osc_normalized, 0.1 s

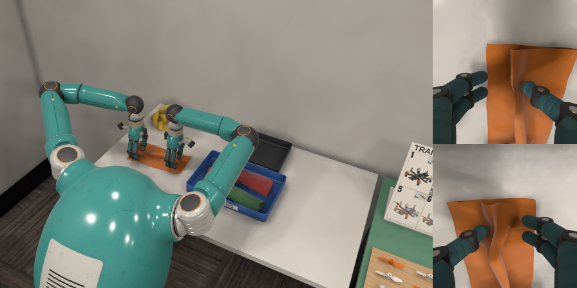R 463 37 30, 0 1 -100, -100 -4 0, 44, tips 0 -31 145, 12 30 147, -12 30 146. L 437 191 33, 0 -2 -100, 100 6 0, 44, tips 0 31 146, 12 -30 147, -12 -30 147. Base. Camera -632 -590 1163, 71 29 -64, 42 -91 5

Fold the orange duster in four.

[0.013, -0.005, 0.001, 0.000, 0.000, -0.014, 0.39, 0.000, 0.032, 0.000, 0.000, -0.029, 0.000, 0.000, -0.026, 0.000, 0.000, 0.000, 0.000, 0.000, 0.000, 0.000, 0.30, 0.000, 0.000, 0.000, 0.000, 0.000, 0.000, 0.000, 0.000, 0.000, 0.000, 0.000, 0.000]
